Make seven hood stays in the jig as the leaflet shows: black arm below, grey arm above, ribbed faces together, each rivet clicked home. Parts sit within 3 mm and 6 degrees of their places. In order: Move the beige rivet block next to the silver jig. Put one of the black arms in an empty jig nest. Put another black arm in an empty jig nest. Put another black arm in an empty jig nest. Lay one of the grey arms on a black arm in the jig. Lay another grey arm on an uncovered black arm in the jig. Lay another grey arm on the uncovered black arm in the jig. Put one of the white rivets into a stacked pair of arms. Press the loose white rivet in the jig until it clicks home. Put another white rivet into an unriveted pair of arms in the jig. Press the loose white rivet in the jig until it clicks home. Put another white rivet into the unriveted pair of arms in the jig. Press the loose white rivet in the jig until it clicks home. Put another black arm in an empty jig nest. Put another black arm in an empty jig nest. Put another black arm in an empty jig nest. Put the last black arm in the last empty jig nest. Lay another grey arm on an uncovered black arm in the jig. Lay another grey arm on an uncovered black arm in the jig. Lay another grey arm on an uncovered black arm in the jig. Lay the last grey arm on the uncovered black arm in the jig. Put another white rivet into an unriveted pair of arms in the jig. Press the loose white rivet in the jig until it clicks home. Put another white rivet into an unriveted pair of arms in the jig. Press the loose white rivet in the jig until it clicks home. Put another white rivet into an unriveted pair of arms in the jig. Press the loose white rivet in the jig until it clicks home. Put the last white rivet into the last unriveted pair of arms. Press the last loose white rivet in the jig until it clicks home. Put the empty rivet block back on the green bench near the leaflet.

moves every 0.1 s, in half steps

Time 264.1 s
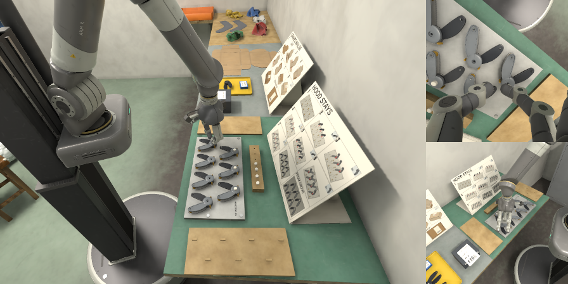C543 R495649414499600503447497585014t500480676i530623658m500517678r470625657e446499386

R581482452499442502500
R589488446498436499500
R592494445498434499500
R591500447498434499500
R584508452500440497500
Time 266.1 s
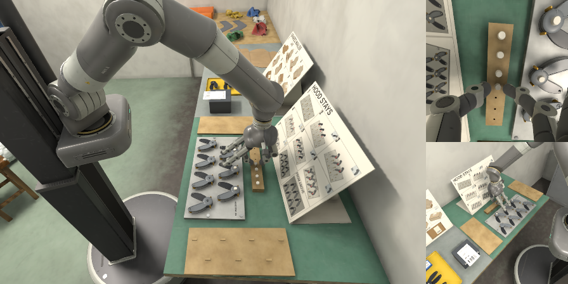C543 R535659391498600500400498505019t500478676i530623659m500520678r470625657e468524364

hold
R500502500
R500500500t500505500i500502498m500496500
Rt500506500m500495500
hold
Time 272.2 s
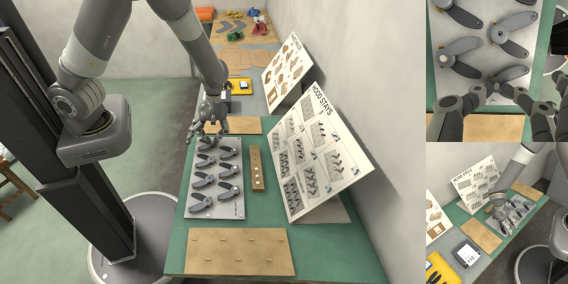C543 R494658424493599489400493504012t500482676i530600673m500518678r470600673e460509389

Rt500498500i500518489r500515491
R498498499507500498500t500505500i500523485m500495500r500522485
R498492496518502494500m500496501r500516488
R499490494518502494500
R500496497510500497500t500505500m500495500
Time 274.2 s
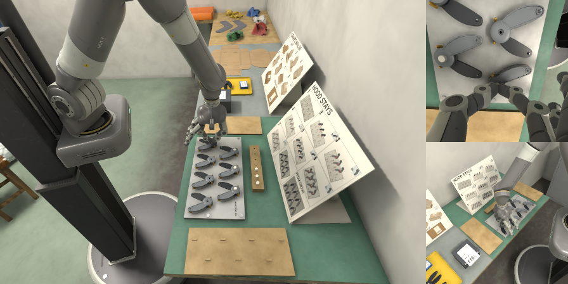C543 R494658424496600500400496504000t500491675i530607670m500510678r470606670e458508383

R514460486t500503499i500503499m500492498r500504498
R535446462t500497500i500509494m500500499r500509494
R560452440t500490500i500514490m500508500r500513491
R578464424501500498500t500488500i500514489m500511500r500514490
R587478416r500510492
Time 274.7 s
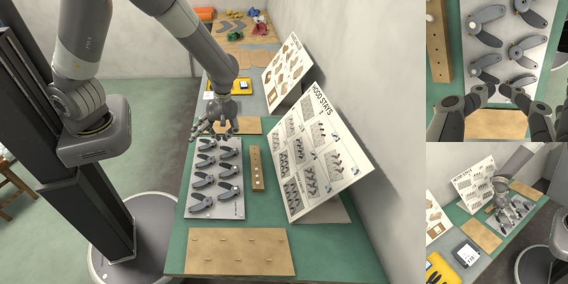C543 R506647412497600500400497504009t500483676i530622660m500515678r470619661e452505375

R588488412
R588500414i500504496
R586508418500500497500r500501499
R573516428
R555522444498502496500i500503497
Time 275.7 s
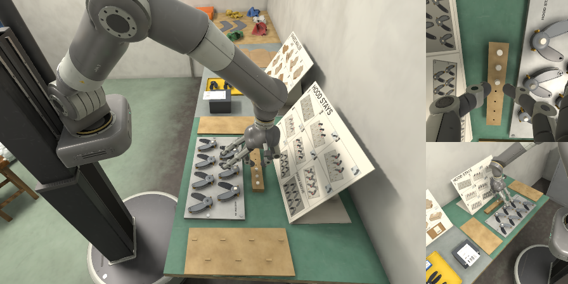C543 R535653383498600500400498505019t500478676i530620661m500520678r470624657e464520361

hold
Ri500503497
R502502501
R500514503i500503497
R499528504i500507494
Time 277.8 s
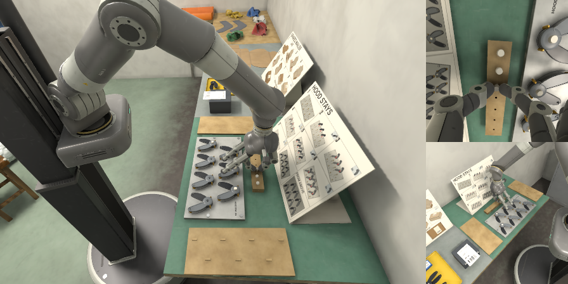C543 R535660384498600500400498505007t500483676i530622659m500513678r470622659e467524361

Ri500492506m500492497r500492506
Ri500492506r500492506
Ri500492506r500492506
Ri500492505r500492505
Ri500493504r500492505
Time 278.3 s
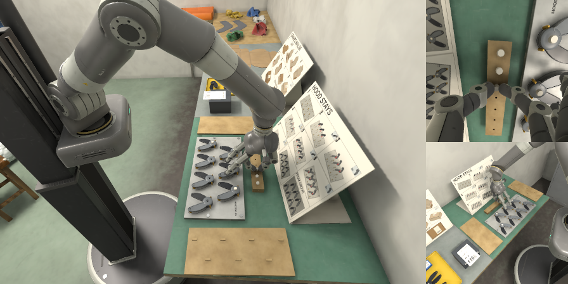C543 R535660384499600500400499505006t500483676i530608669m500513678r470608669e467524361

Ri500494503
R500496500i500494503r500494503
R500486500i500494503
R499472502r500496502
R490456503
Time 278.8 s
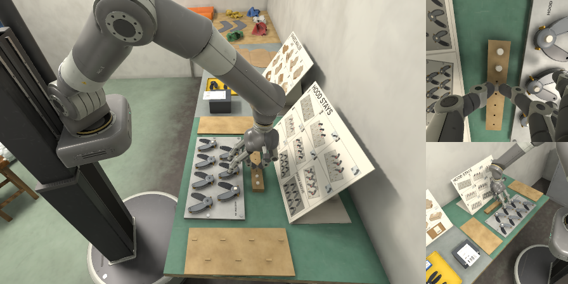C543 R535656384499600500400499505006t500484676i530600673m500513678r470601673e466522361

R478446508
R447452522
R414466534
R395480539
R391494541
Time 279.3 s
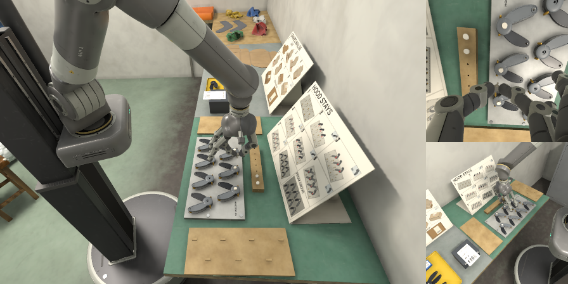C543 R517646391499600500400499505006t500484676i530600674m500513678r470600674e452508365

R396508540
R405516537
R425522527
R448526520
R470528512
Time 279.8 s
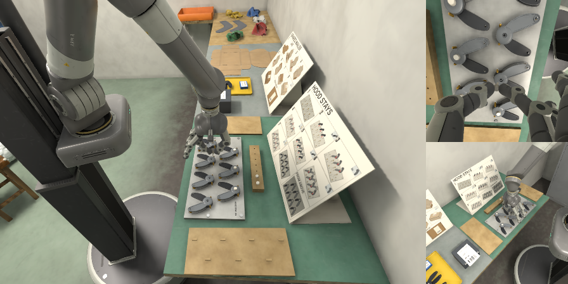C543 R494652400499600500400499505006t500484676i530600674m500513678r470600674e445501372

R485526506m500494498
R495516503
hold
hold
hold
R497504498509498492500
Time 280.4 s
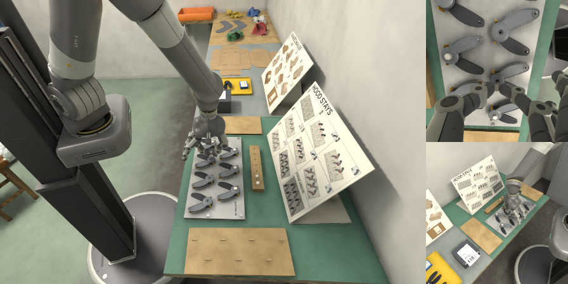C543 R492654400499600500400499505006t500484676i530600674m500513678r470600674e448502372

R497510498517498485500
R495510496513500490500
R498508499505500497500
hold
hold
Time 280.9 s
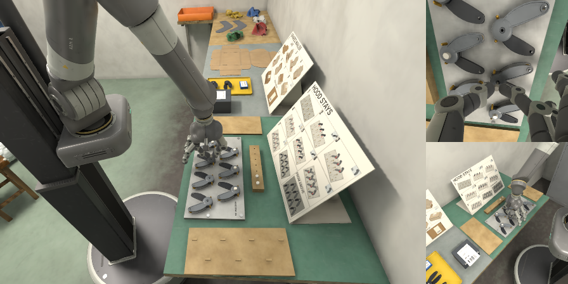C543 R492657400505600508400505504006t500484676i530600674m500513678r470600674e446502368

R500500500
hold
hold
R500502500
R500504500
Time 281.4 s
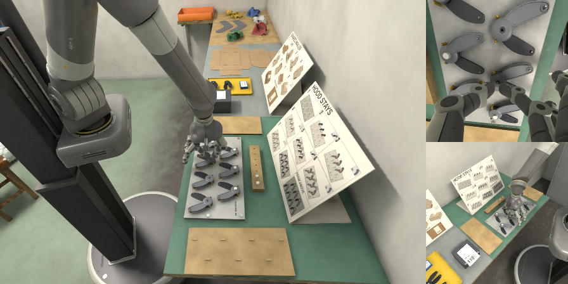C543 R492657400505600508400505504006t500484676i530600674m500513678r470600674e446503368

R500506500
R500506500
R500504500
R500502500
hold
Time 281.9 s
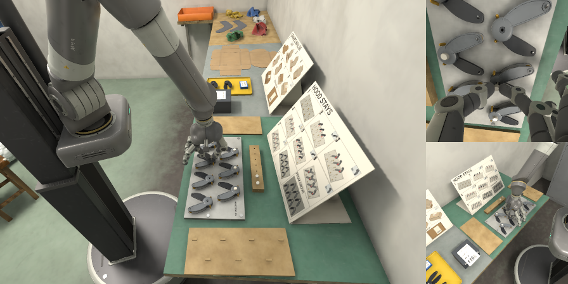C543 R492658400505600508400505504006t500484676i530600674m500513678r470600674e447503368

hold
Rt500503499m500497499
Rt500501500m500499500
Rt500498500m500501500
Rt500497500m500503500
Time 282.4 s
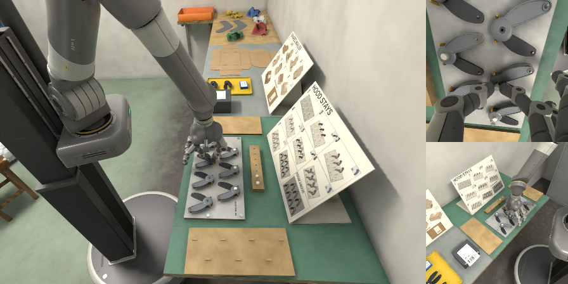C543 R492658400505600508400505504008t500483676i530600674m500514679r470600674e447503368

Rt500496500
hold
Rt500499500i500511494m500502500r500511494
Ri500518489r500516490
R500498500495500506500t500506500i500523484m500494500r500522484
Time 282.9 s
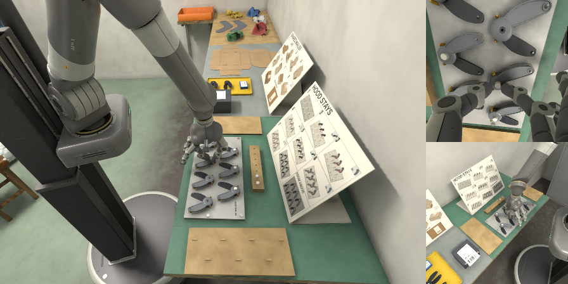C543 R492658400505600508400505504015t500480676i530609669m500517678r470609669e447503368

R502494501488500516500m500494500
R502492504486500517500t500506500m500494500
Rt500506499m500494499
R500500500498500503500t500506500m500495500
R498500499t500503499i500499501m500496499r500500501
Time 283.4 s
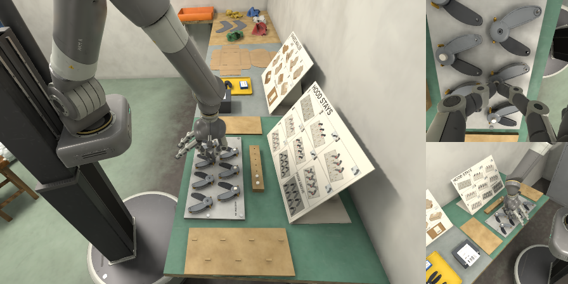C543 R492657400496600501400496504000t500488676i530625657m500509678r470624657e450505371

R500502500t500504498i500494505m500494497r500496504
R500506500t500504498i500493506m500494497r500493506
R500510500i500493506m500495498r500493506
R500510500i500493505r500493505
R500510500t500505499m500494498r500494505
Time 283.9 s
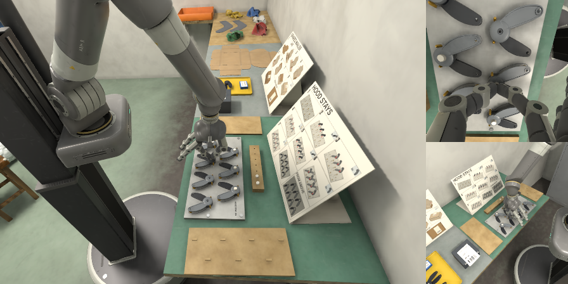C543 R492658400495600501400495504000t500489676i530618663m500508677r470618663e452505371

R500514500i500496503r500494504
R500514500i500494504r500495504
Ri500494504r500497502
Rr500497502
Ri500496502r500499500
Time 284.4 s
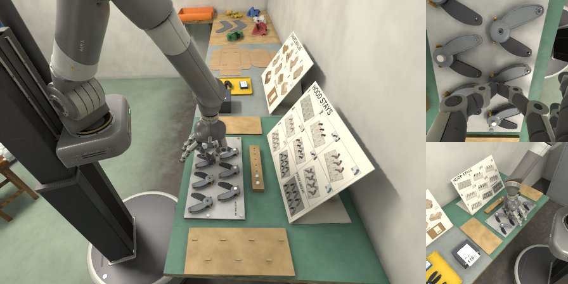C543 R492659400496600500400496504000t500489676i530608669m500508677r470610669e452506371

Rr500499500
R500500500t500507497m500490496r500498501
R501480498t500509496i500496502m500485494r500494503
R520458488t500507497i500499501m500487495r500496502
R553444468t500499499i500508495m500497498r500506496
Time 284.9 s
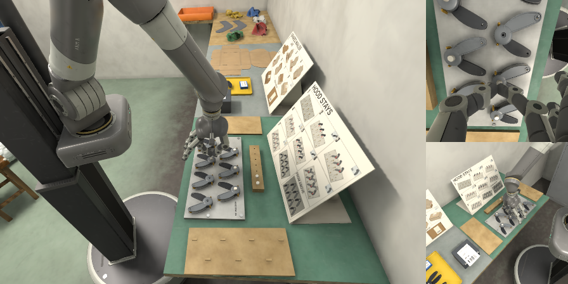C543 R495652398496600500400496504000t500490676i530604672m500508678r470605671e448504370

R584452452500500497500t500491500i500516490m500508500r500517488
R604470440t500488500i500516489m500512500r500518487
R612486436i500513490m500511501r500511491
R612498436t500494500r500506495
R598510445500502497500
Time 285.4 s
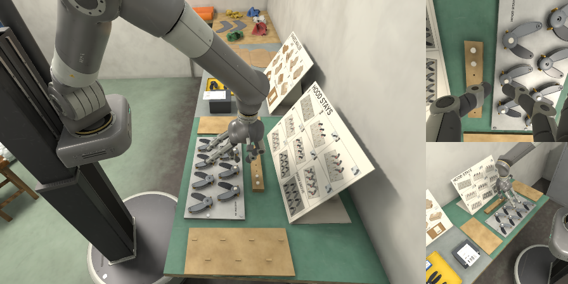C543 R521647383496600501400496504018t500478676i530623658m500519678r470623658e454511361

R576518456e536546470
R552522470498500496500e528542471
R531526481
R515522491
hold
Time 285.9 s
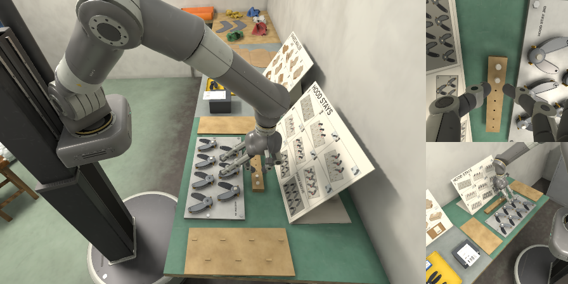C543 R535653376498600500400498504019t500478676i530624657m500520678r470625656e462521355

hold
hold
hold
R500514500
R500528497
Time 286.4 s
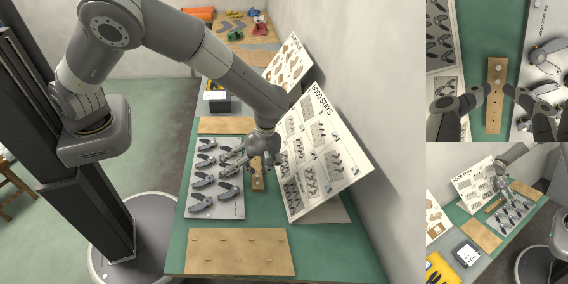C543 R534655376498600500400498505019t500478676i530624657m500520678r470625656e462522355

R501530498
R500522500
R499516502
R500514500
hold
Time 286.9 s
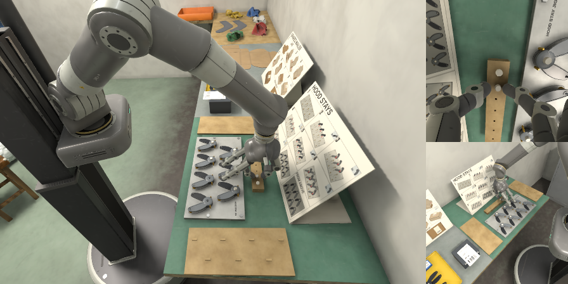C543 R535660375498600500400498505019t500478676i530624657m500520678r470625656e465525355

hold
Rt500504500m500496500
Rm500495500
Rt500505500m500495500
Rt500505500m500495500
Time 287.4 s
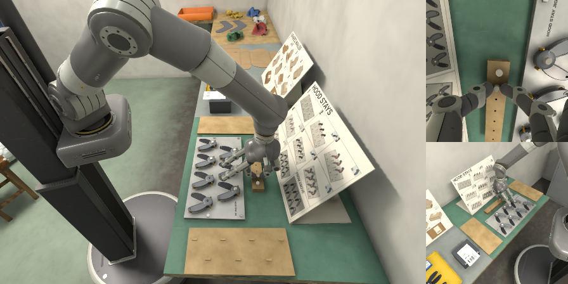C543 R535660375498600500400498505010t500482676i530624657m500515678r470625656e465525355

Rt500504500m500495500
Rt500499500m500499500
Rt500502499i500499501m500495498r500498502
Rt500504498i500495504m500492496r500493506
Rt500505498i500492507m500493497r500493506
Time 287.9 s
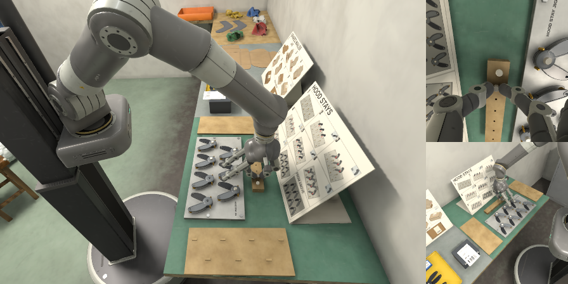C543 R535660375498600500400498505007t500483676i530621660m500513678r470621660e465525355

Rt500506498i500492506r500492506
Ri500492506r500492506
R500498500i500493505r500492506
Ri500492505r500492505
Ri500493505r500492505
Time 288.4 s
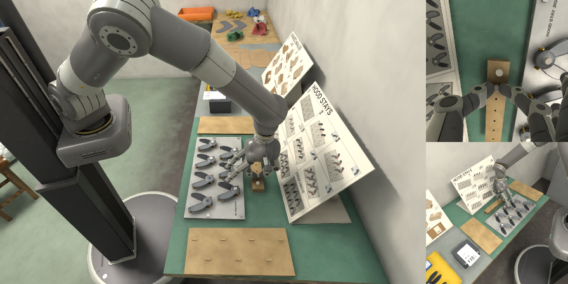C543 R535660375498600500400498505006t500483675i530609669m500513678r470609669e465525355

Ri500494504r500492505
R500498500i500495503r500492504
R499486502i500498501
R499472502
R492458501i500499500
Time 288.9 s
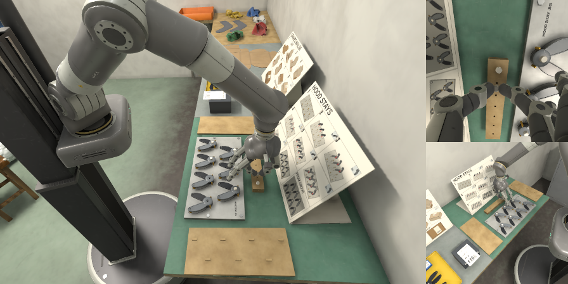C543 R534656376498600500400498505006t500483675i530604672m500513678r470600673e464523355

R480450499
R446454501i500498501
R412464502i500497501
R391480503e429444500
R386494502
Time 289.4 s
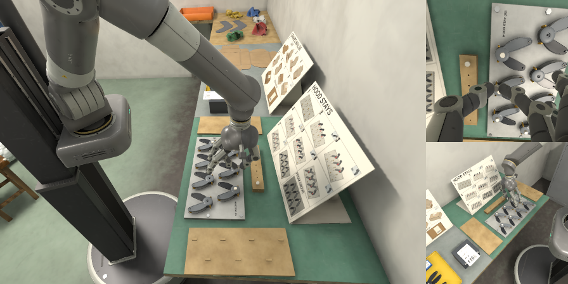C543 R513646376499600500400499505006t500483675i530600674m500513678r470600673e449509356

R393508502
R403516503
R425522502
R446526501
R469526501
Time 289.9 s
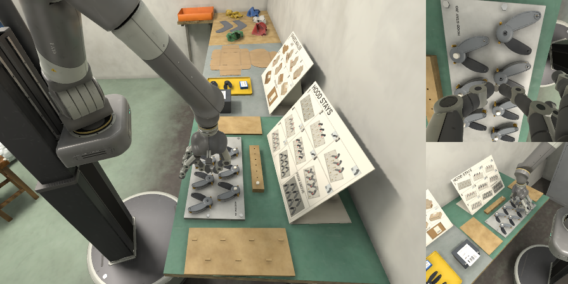C543 R492652376499600500400499505006t500483675i530600673m500513678r470600673e438502358

R484524500
R493514499
hold
R500500500
R502500501
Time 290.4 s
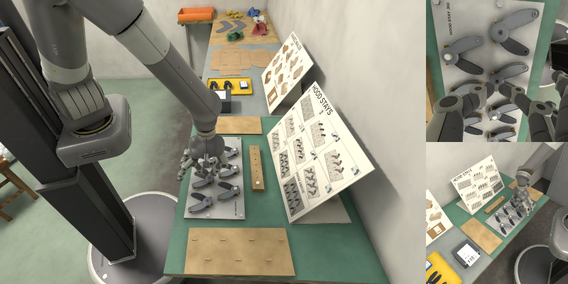C543 R491654376498600500400498505006t500483675i530600673m500513678r470600673e440503358

R502502501498500499500
R499506502488500493500
R496508502479500488500e513484561
R496508505485500490500e510492539
R499508502e508500509
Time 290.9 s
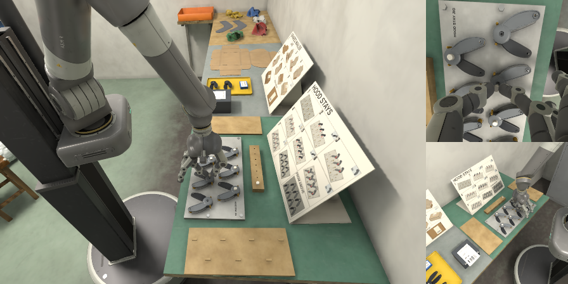C543 R491656377505599490400505504006t500483675i530600673m500513678r470600673e442501366

Re507504498
hold
hold
hold
R500502500
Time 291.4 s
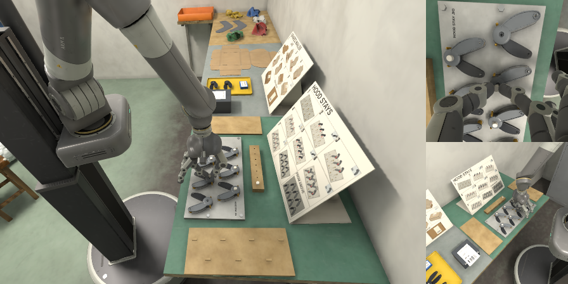C543 R491657376505599490400505504006t500483675i530600673m500513678r470600673e443501366

R499504502
R499506502
R500506500
R501504498
R500502500
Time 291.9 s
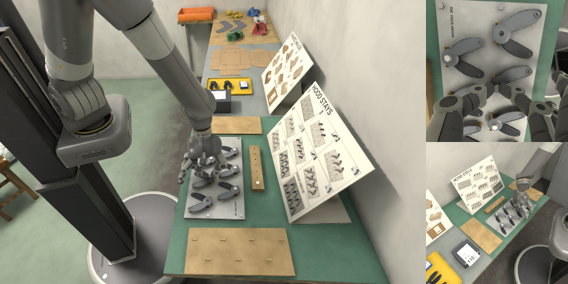C543 R491658376505599490400505504006t500483675i530600673m500513678r470600673e444502366

R500502500
hold
hold
hold
Rt500502499m500497499
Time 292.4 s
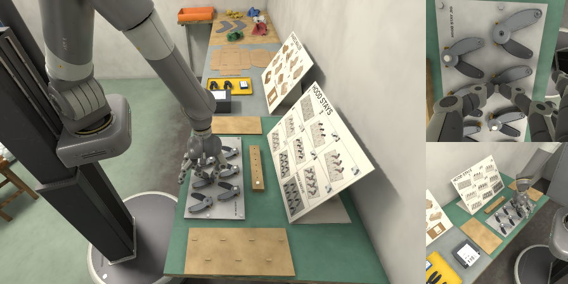C543 R491658376505599490400505504006t500483675i530600673m500513678r470600673e444502366

Rt500499500m500499500
Rt500498500m500501500
Rt500497500m500503500
Rt500498500
Rt500499500
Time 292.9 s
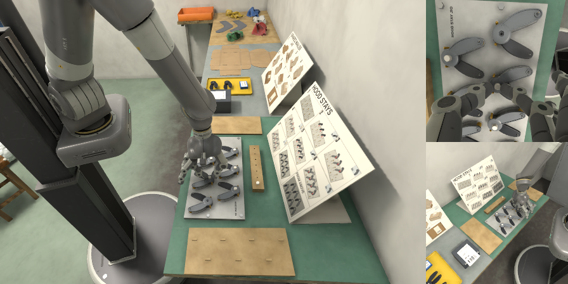C543 R491658376505599490400505504012t500480676i530600673m500516678r470600673e444502366

R498498499505500504500t500504500i500525483m500495500r500525483
R500494497514500514500m500495500
R502492497520500516500t500505500m500495500
R502496497514500511500t500505500m500495500r500507495
R502498501505500504500t500504500m500495500
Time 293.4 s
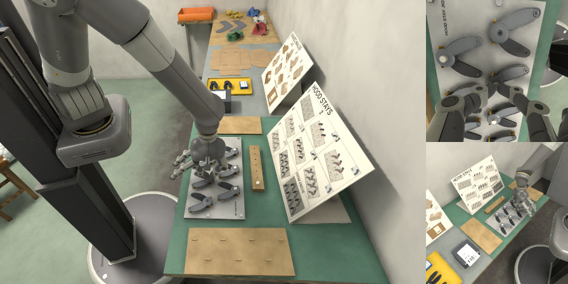C543 R491657376495600500400495504000t500486676i530624657m500510678r470625656e443506355

Rt500504500
R500502500t500505500
R498508499t500503499i500499501m500495498r500498501
R500510500t500503499i500495505m500494498r500496504
R499510502i500493506m500493497r500494505
